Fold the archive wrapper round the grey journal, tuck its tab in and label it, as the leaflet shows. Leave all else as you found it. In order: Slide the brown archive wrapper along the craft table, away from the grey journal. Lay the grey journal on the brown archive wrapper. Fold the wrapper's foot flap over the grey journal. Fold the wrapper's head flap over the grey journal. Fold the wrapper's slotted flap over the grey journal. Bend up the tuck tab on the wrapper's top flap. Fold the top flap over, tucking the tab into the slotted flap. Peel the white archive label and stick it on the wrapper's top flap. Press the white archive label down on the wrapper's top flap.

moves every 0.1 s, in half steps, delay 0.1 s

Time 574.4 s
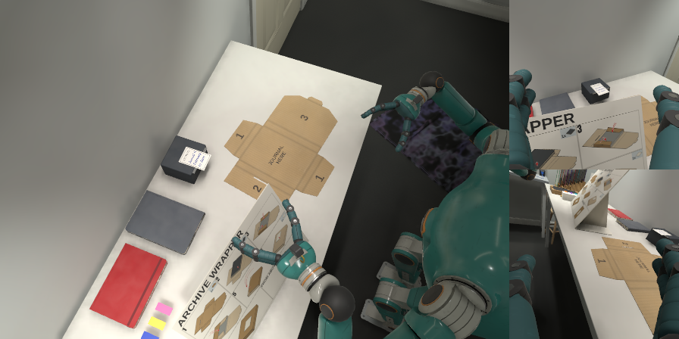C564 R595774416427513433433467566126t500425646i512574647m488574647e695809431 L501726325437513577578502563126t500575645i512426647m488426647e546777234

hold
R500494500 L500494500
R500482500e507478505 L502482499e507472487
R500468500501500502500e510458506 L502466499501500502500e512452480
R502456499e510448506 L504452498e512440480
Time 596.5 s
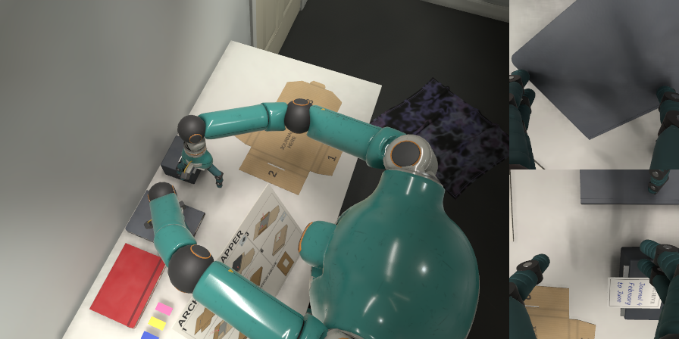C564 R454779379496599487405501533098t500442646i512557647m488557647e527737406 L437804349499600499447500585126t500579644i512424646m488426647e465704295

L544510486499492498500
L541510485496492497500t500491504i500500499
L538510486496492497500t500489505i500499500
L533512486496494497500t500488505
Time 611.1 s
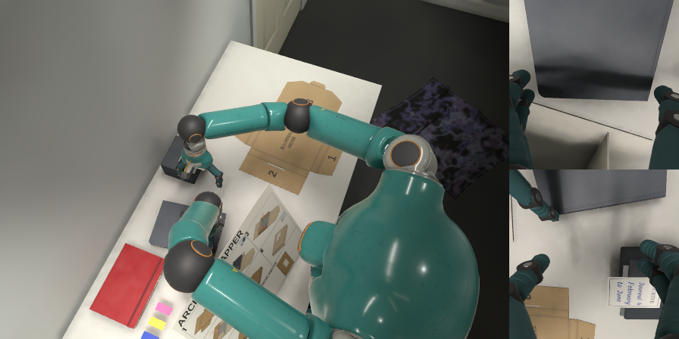C564 R454779379496599487405501533098t500442646i512557647m488557647e527737406 L462800343493600502523500597126t500575645i512426646m488426646e467686292

Lt500499500i500502501m500502500
L499488498502500499500t500498501i500504501m500503501
L496472497504500498500t500491504i500509503m500507503
L495458498505500497500t500497501i500501501m500502501
L496450495505500497500t500490503i500507502m500508502
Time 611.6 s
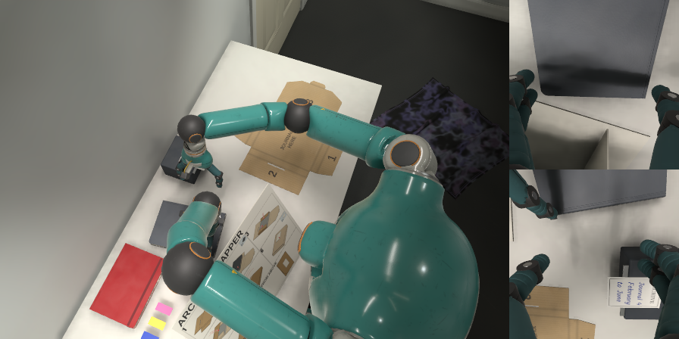C564 R454779379496599487405501533098t500442646i512557647m488557647e527737406 L462797342493600503523498597126t500572647i512430647m488429647e467684290

L493446494507500497500t500501498i500501499m500500499
L494444496507500497500t500500498m500501499
L493448494505500497500t500502497i500500498m500500498
L493450494506500499500t500498499i500502499m500502499
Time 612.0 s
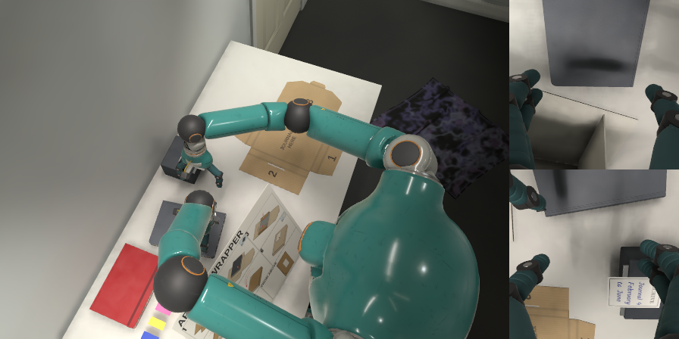C564 R454779379496599487405501533098t500442646i512557647m488557647e527737406 L460785342496600508522493597117t500568647i512434648m488433648e465677281

L493458494506500499500t500496499i500503499m500503499
L491464495505500497500t500495500i500504500m500504500
L488474494507500497500i500504500m500504500
L485484492507500497500t500497500i500505500m500504500e496492473
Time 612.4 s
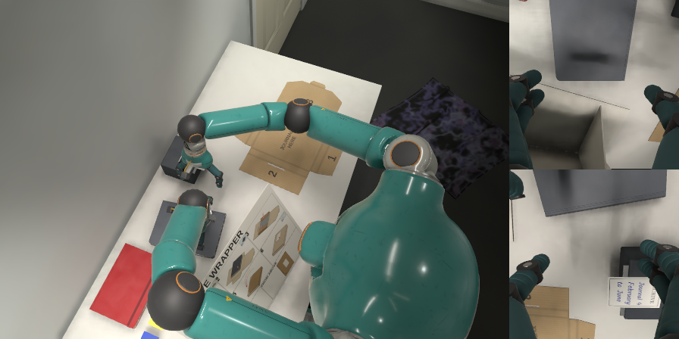C564 R454779379496599487405501533098t500442646i512557647m488557647e527737406 L459776341497599513522488597110t500564645i512437647m488437647e465672274

L483490488505500497500t500496500i500505500m500504500e495496476
L479492488506500499500i500505500m500505500
L476494487508500498500t500492500i500505500m500504500
L476496487508500498500t500497500i500505500m500505500
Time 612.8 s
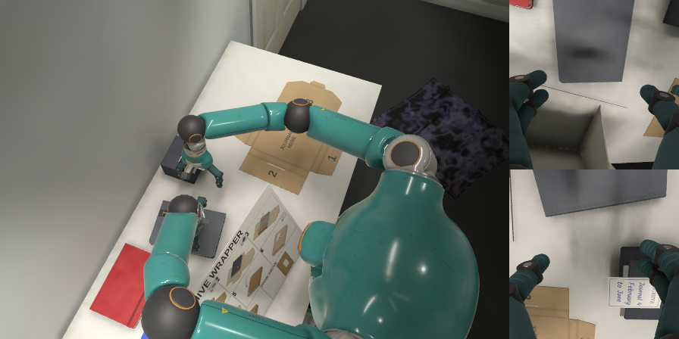C564 R454779379496599487405501533098t500442646i512557647m488557647e527737406 L455773339498598518522483596101t500560646i512442647m488441647e464671268

L478500486505500497500t500492500i500505500m500504500
L478504486505500497500t500498500i500505500m500505500
R513504490 L476506487506500499500t500493500i500505500m500504500
R532510474 L479508488506500499500t500499500i500505500m500505500
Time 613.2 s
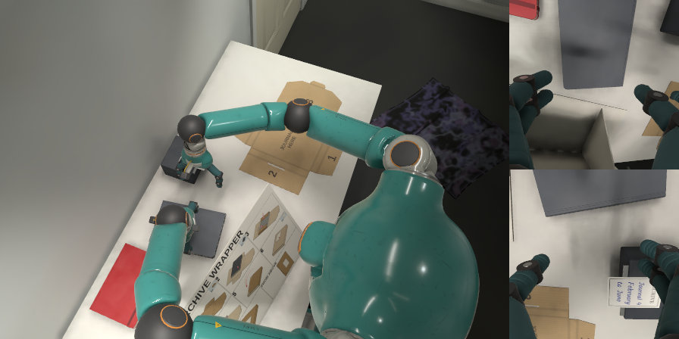C564 R454779379496599487405501533098t500442646i512557647m488557647e527737406 L450773336500597523522477595088t500553646i512448647m488447647e461674261

R541514465 L481510489507500497500t500493500i500505500m500505500
R542518462 L488516493507500497500t500498500i500505500m500505500
R535524466 L488524494508500498500t500492496i500505498m500505500
R525530468 L488534494506500499500t500498499i500505496m500505499
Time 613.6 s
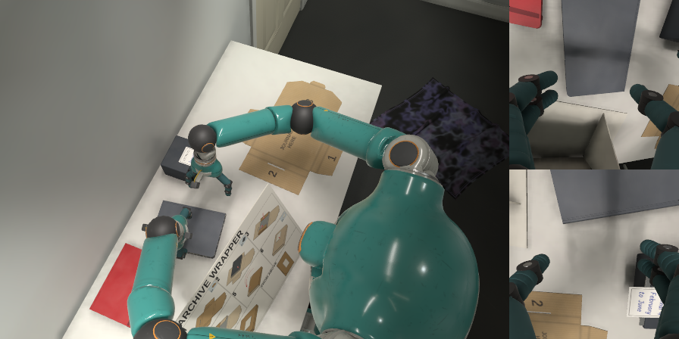C564 R462781372496599487405500533098t500441646i512557647m488557647e531743408 L446775333502596528521472594078t500548646i512454647m488452647e459678256

R504534476 L488540494505500497500t500493494i500506494m500505497
R485538487498498501500 L491548495505500497500t500495494i500505493m500505494
R469534499 L493550494508500498500t500495493i500504493m500505493
R460528510 L493552494508500498500t500496494i500504493m500504493
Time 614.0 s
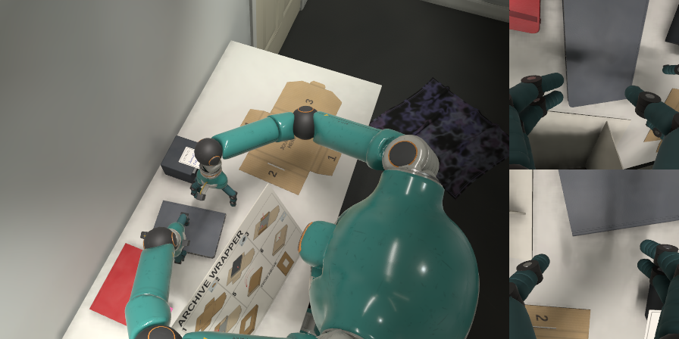C564 R463789367496599487405500532098t500441646i512557647m488557647e532747406 L444784332503594533521467592063t500541640i512462641m488459644e456684255

R453520518 L494546496508500498500i500504493m500504493
R449516524 L494542496505500497500t500498497m500504493
R462510518 L496526497504500498500i500501498m500504495
R484504508 L499510498t500498497m500502497
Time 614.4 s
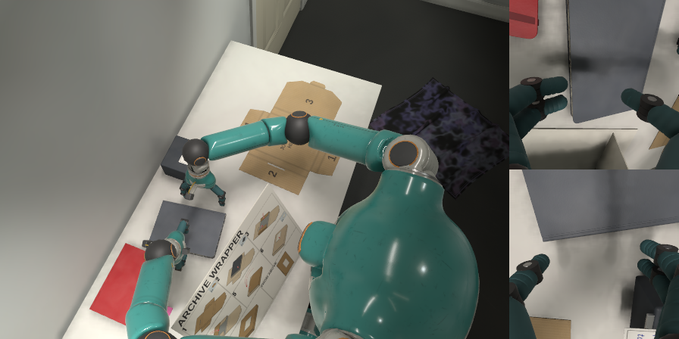C564 R453794370496599486405501532098t500441646i512557647m488557647e527745401 L443794332505592538520462590053t500536634i512467632m488465635e454693253

R496500502 L500500500t500496499i500502500m500502500
Lt500496502i500504499m500504499
Lt500501501i500499500m500500499
R500510500 L502512504t500501498i500499500
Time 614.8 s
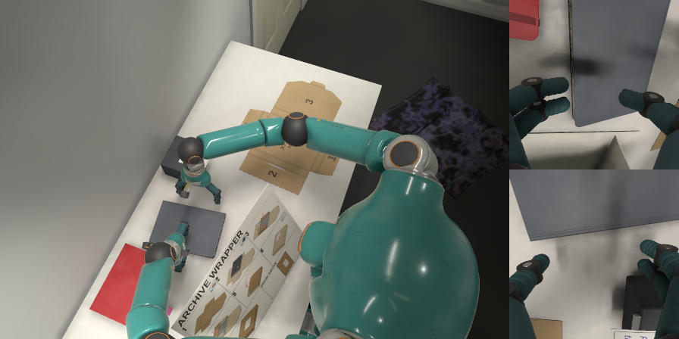C564 R451794371496599487405500532098t500441646i512557647m488557647e526744400 L443795331505592539521461590047t500533633i512469632m488468632e454694253

R500524500 L503528507m500498500
R499534498 L505536506i500499500
R499532498 L505534506e498518519
R500530500 L502530504e499516516
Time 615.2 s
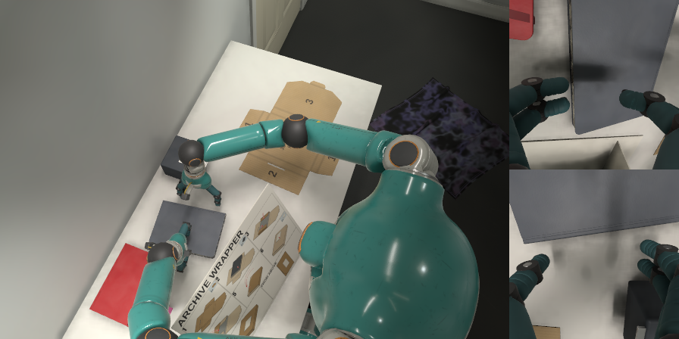C564 R451799371496599487405500532098t500441646i512557647m488557647e526746399 L443800332505592538520461590049t500534631i512468631m488468631e453697255

R500530500 L501530502e499518512
R502526499 L500526500e499518507
R502522499 L500522500e499516507
R500514500 L500516500e500510504
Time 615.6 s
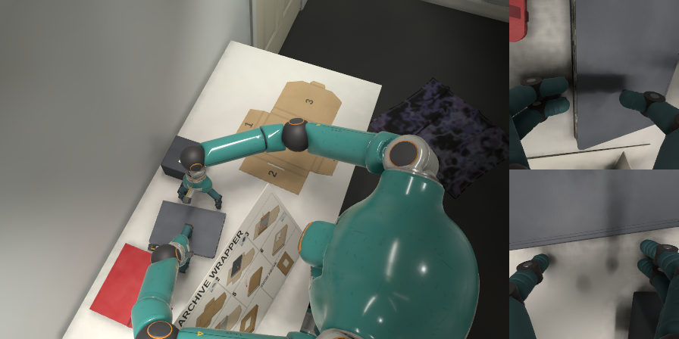C564 R451805371496599487405500532098t500441646i512557647m488557647e526749397 L443806333505592539520461590049t500534631i512467631m488468631e453701258

Le499504503
Rm500502500
Lm500499501
hold
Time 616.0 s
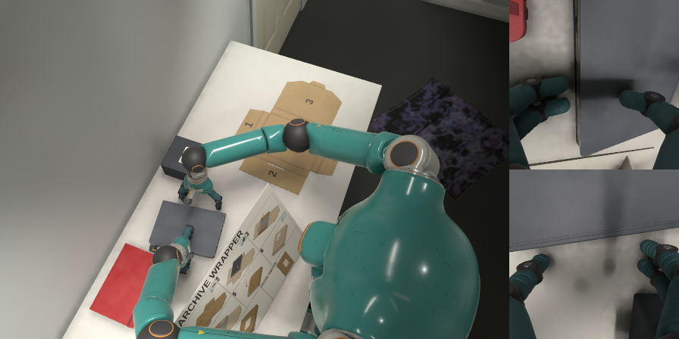C564 R451805371494599487405498532098t500441646i512557647m488557646e527749397 L444808333505592538521461590049t500534631i512468631m488468631e453702259

R499506494 L499500507m500498501
R498500486 L501498517
R497496479 L503498521
R497498484 L503496516m500498502
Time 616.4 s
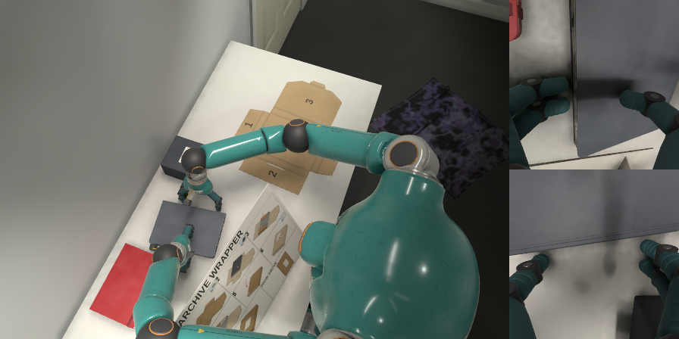C564 R451805370494599487405499532099t500441646i512557647m488559646e526749397 L444808334505592538520462590049t500534631i512467631m488468631e453702260

R497498488 L502498514
R498500486 L503498516
R496500482m500499501 L503500516i500503500m500502501
R495500480 L504500518m500504501
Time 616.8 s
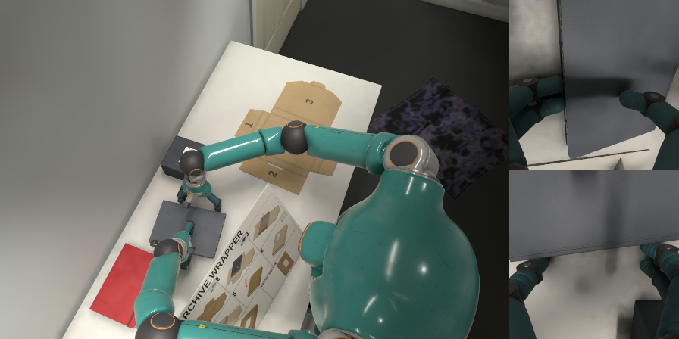C564 R450805368495599488405500532100t500441646i512557647m488559646e525749395 L444808336505593537520462590053t500534631i512464632m488463632e453702262

R496500478m500498501 Li500507499m500506500
R495500476t500500499 L506502517i500508499m500508500
R495498476496500500500 L505498520i500510499m500510500
R494490474t500501500m500499500 L505490520i500511498m500511499
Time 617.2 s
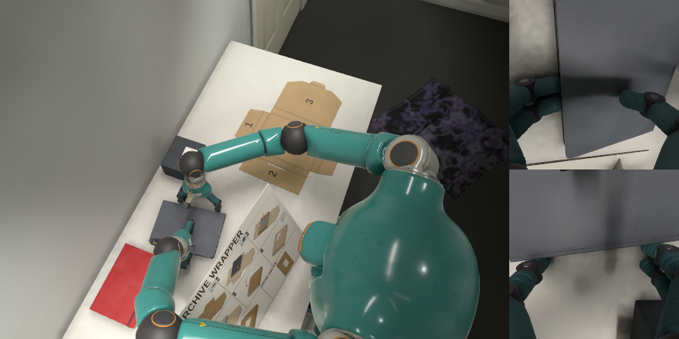C564 R450805368496599489405500532100t500442646i512558647m488559647e525749395 L444808337505593536521463591056t500534631i512461632m488461632e453702263

R494478474t500505501i500496501m500496501 L505478520i500512498m500512499
R493464477t500508501i500493501m500494501 L506466522i500514497m500514498
R494460478 L508458523i500516496m500516497
R496466478 L508458523i500518495m500518496
